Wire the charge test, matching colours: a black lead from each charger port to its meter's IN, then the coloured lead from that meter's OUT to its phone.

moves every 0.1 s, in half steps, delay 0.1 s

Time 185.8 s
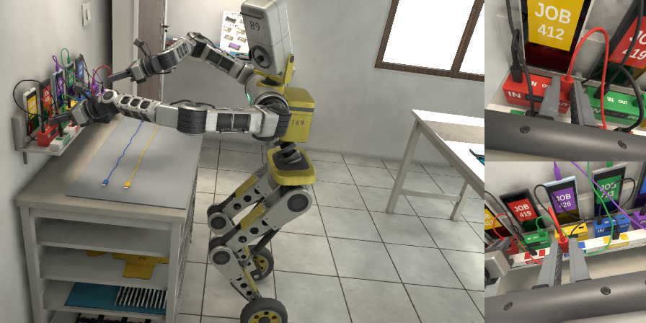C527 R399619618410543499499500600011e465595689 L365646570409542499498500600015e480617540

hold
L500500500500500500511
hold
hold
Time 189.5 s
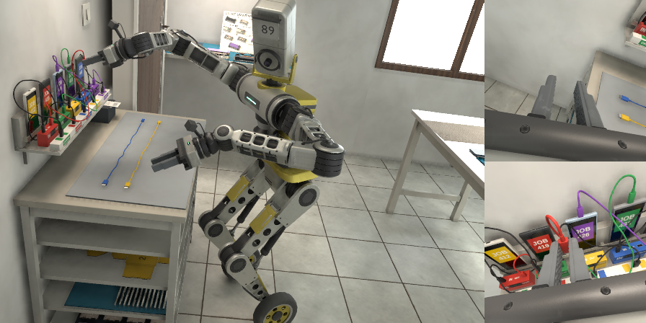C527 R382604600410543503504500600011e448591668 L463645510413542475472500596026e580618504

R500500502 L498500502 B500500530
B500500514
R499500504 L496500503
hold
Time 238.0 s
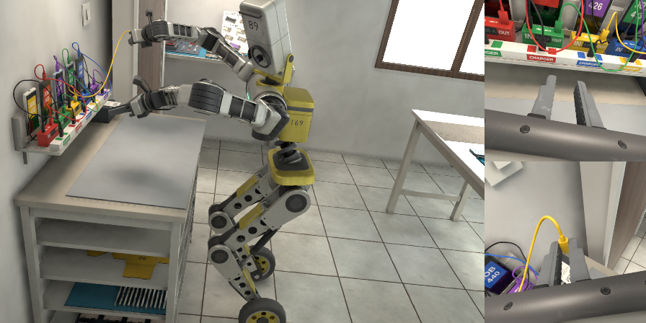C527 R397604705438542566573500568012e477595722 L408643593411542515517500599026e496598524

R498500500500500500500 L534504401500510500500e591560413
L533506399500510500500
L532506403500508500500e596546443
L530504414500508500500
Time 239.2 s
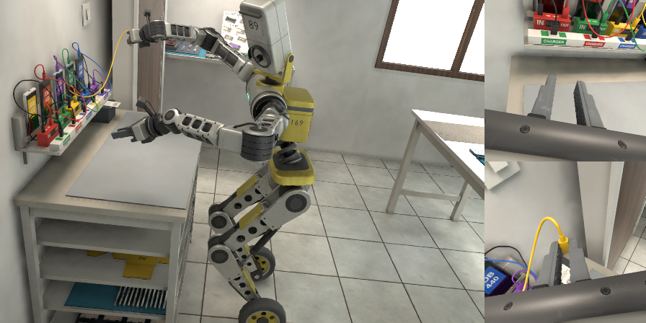C527 R397604705438542566573500568012e477595722 L420645559413542526529500596026e527614504

L500500498 B500500520
R500500498 B500500531
B500500541
R499500496 L502500498 B500500551
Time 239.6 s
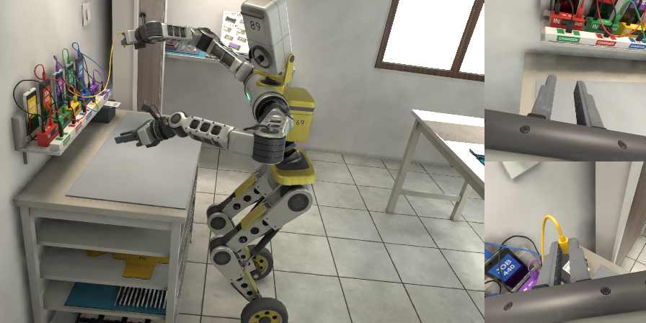C527 R392604693434542562568500573012e472595718 L426645549411542520521500598026e535614502

B500500558
B500500565
R500500500 B500500570
B500500574
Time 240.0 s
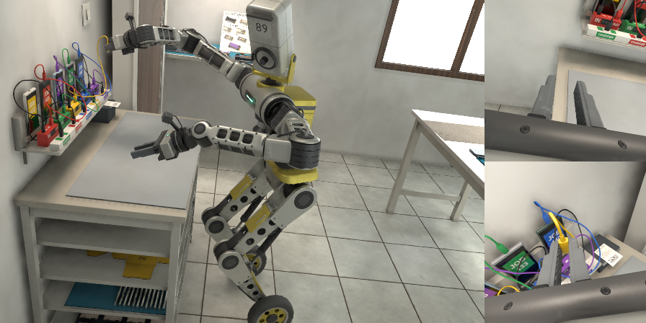C527 R382604657422542546551500586012e454595696 L447645524409542500500500600026e565614502

B500500576
B500500578
L502500500 B500500577
B500500575
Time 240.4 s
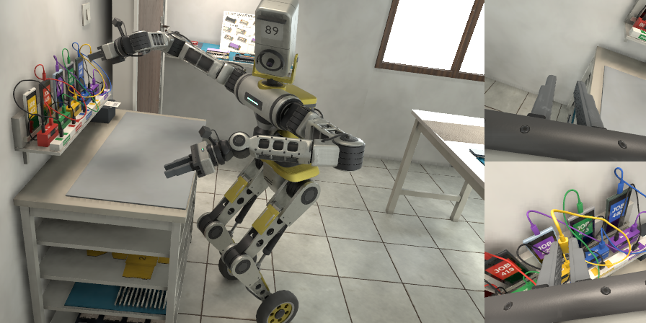C527 R381604616413542526529500596012e442595671 L476645502412542479476499597026e596614509

L500500500 B500500571
B500500567
B500500560
B500500553
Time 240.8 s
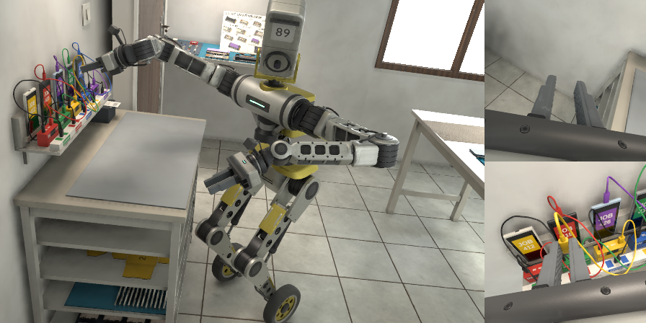C527 R389604581410542508509500600012e436595648 L505645489418542461457499590026e621614521

L498500500 B500500544
B500500535
R498500502 B500500524
L498500500 B500500514
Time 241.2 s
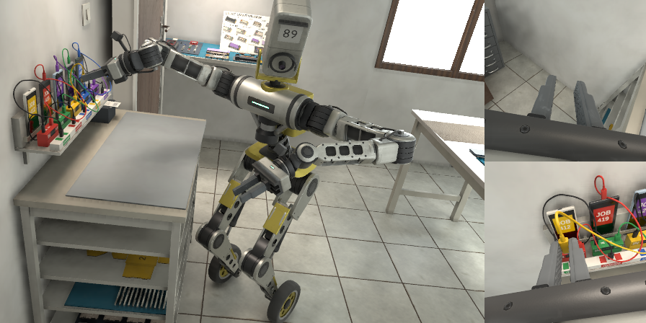C527 R395604563409542498498500600012e435595635 L521645484423542452447499585026e633614529

R498500502 L496500501
R498500502
hold
hold
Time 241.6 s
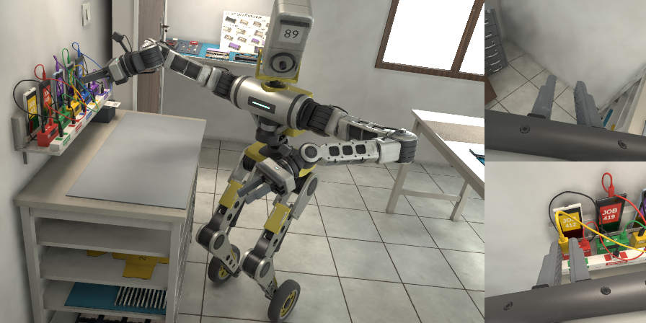C527 R395604562409542497497500600012e435595634 L521645484423542451446500584026e633614529

hold
R484500501
R464500502
R436502505500502500500
R414500507
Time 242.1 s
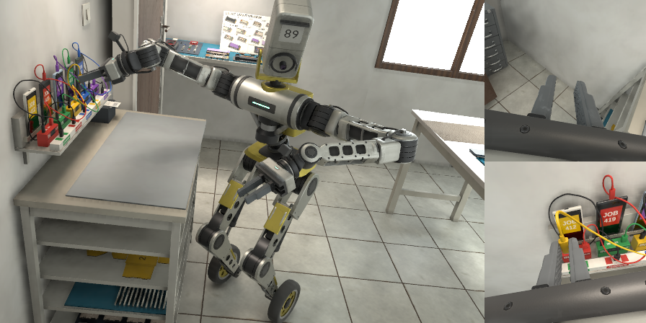C527 R390604563409542497497500600012e434596635 L522645484423542451446500584026e633614529

R400500507
R396500508500500500500
R398500507500502500500
R406498506
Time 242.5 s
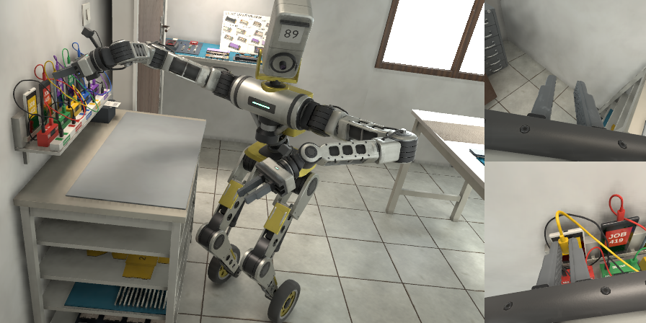C527 R371604564410543498498500600012e434598634 L522645484423542451446500584026e633614529

R430498504
R456498503
R480500501500500502500
R494500499
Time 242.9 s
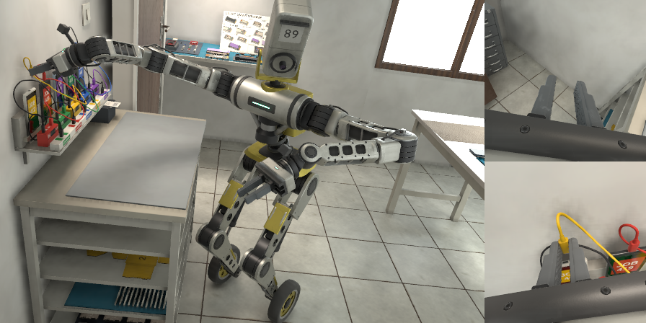C527 R355604566410543499499500600012e435600629 L522645484423542451446500584026e633614529

hold
hold
R501510494
R500522488
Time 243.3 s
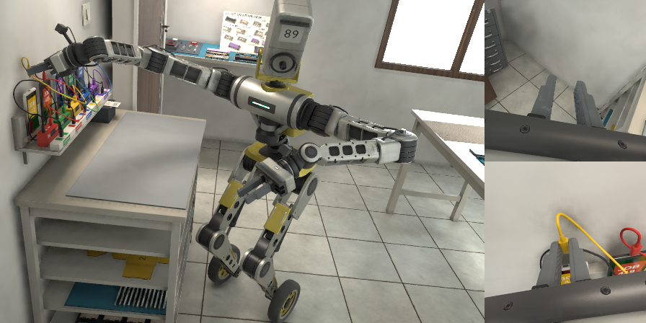C527 R354604565409542499499500600012e435600628 L522645484423542451446500584026e633614529

R500530486
R500532488
R501528494
R500520498
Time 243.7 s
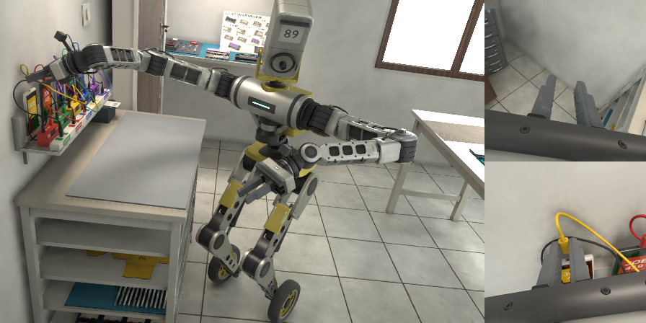C527 R354610563409542499499500600012e435602626 L522645484423542451446500584026e633614529

R500518502
R500518500
R500518500500500498500
R502520500
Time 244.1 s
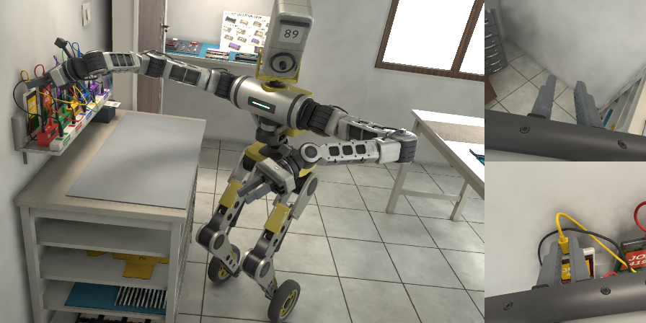C527 R354614563409542499499500600012e434604627 L522645484423542451446500584026e633614529

R502530500
R502538500501500492500
R502544500
R502542500502500489500
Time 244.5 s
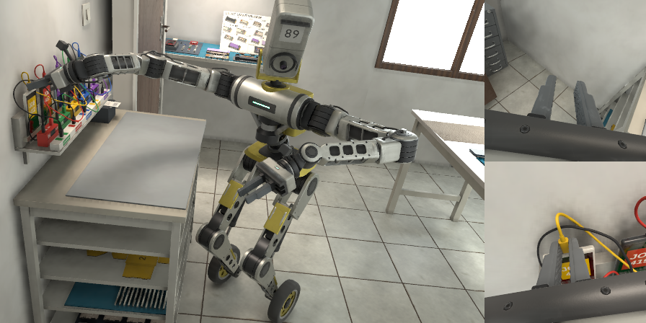C527 R354615563409541498499501600012e433605629 L522645484423542451446499584026e633614529

hold
R502538500
R502526500504500489500
R502514498503500491500
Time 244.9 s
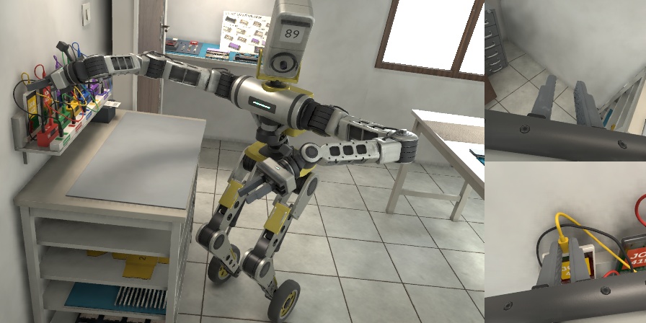C527 R354615563408540498498501600012e433605629 L522645484423542451446499584026e633614529

R502504500
R500498500501502496500
R502496500
R502496500500500500500
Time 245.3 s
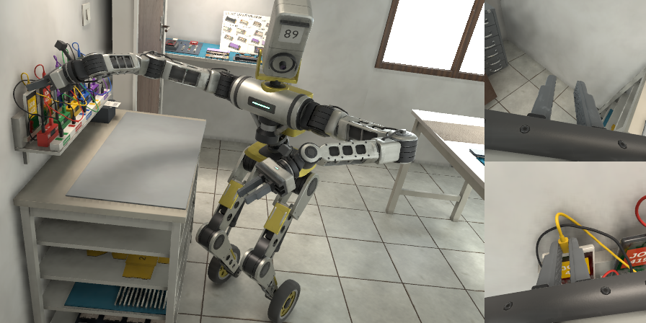C527 R354615563409542499499500600012e434605628 L522645484423542451446500584026e633614529

hold
hold
R502496500500500500511
hold
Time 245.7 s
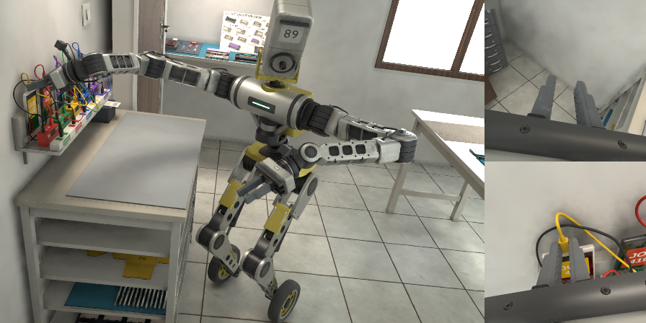C527 R354615563409542499499500600023e434605628 L521645484423542451446500584026e633614529

hold
hold
R504500499
R512496500
R527488502
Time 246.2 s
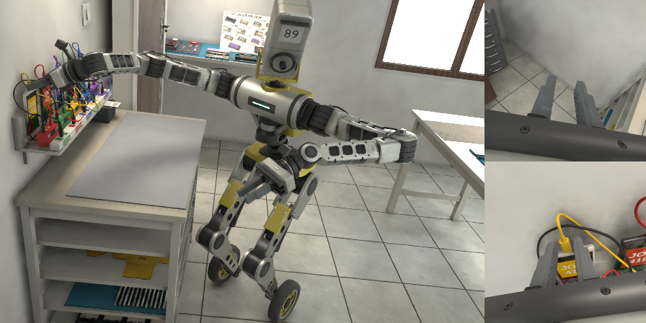C527 R355615562409542499499500600023e434604628 L522645484423542451446500584026e633614529

R543480501500498500500
R559480500500492500500
R573486500500488500500e491482544
R584492502500484500500
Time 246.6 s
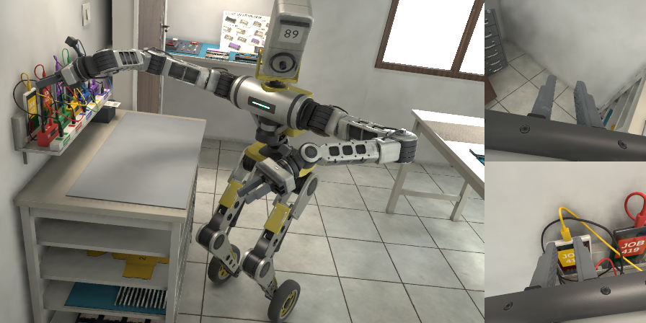C527 R366611562409542495495500600023e432601635 L522645484423542451446500584026e633614529

R594498502500480500500
R594512502500478498500
R590528503502476498500
R580548505502476500500
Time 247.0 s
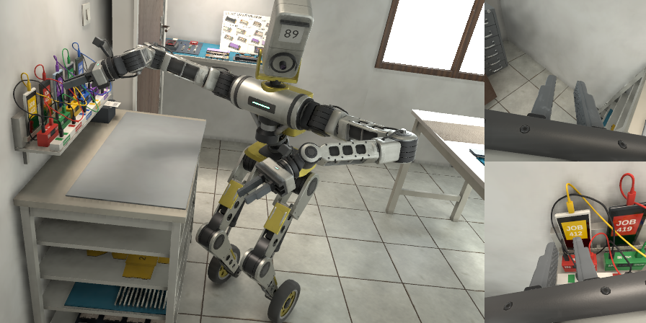C527 R384611563411542483482500598023e430601643 L522645484423542451446499584026e633614529

R568568507500478500500
R562580506500478498500
R560584506500476498500e493528530
R558582506500478498500e493528530
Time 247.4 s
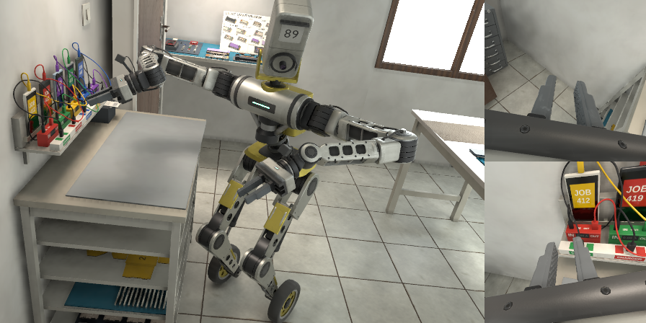C527 R400624564415542468465500594023e428606652 L522645484423542451446500584026e633614529

R556580507502478498500e495526521
R547566504502482500500
R533546504500488500500
R518526501500492500500
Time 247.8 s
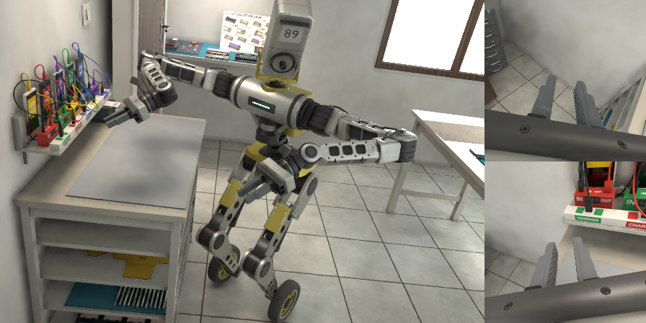C527 R412642566422542454449500586023e426613657 L522645484423542451446500584026e633614529

R506510501
hold
R500500500
hold
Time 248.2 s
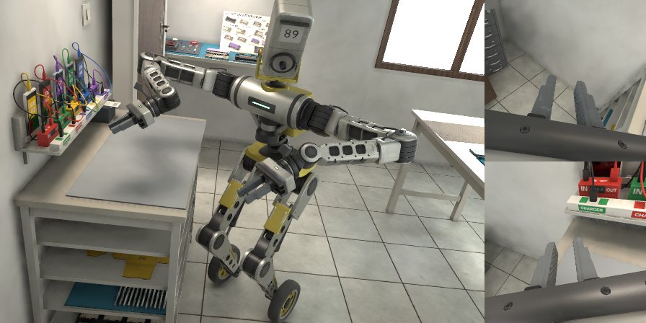C527 R414644566423542452447500585023e426613657 L522645484423542451446500584026e633614529

hold
hold
hold
hold
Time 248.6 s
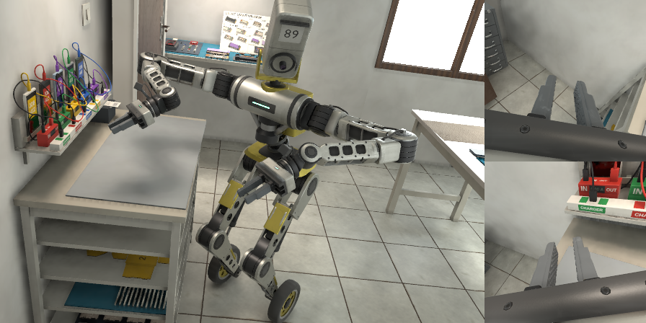C527 R414644566423542452447500585023e426613657 L522645484423542451446500584026e633614529

hold
hold
hold
hold
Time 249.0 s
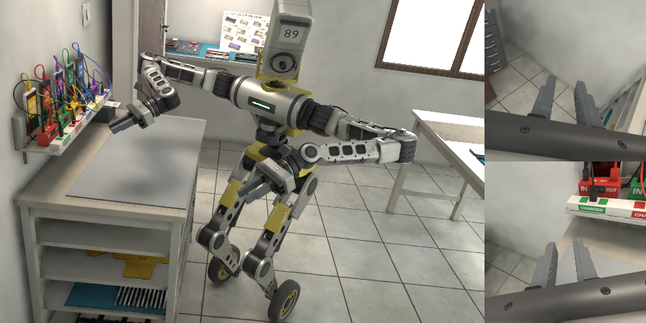C527 R414644566423542452447500585023e426613657 L522645484423542451446500584026e633614529

done
